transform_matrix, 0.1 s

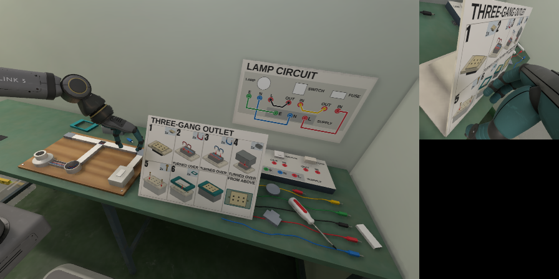R 379 -290 205, 0 0 -100, 24 -97 0, 43, tips 13 11 104, 18 67 105, 3 67 105. Base. Camera -42 -633 600, 80 15 -58, 24 -97 8
matrix: 0.972 0.235 0.000 0.379 0.235 -0.972 -0.001 -0.290 0.000 0.001 -1.000 0.205; gripper: 0.043; thumb: 0.013 0.011 0.104; index: 0.018 0.067 0.105; middle: 0.003 0.067 0.105
base: 0.000 0.000 0.000

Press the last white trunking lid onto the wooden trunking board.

matrix: 0.972 0.235 0.000 0.379 0.235 -0.972 0.000 -0.290 0.000 0.000 -1.000 0.205
base: -0.001 -0.037 0.001
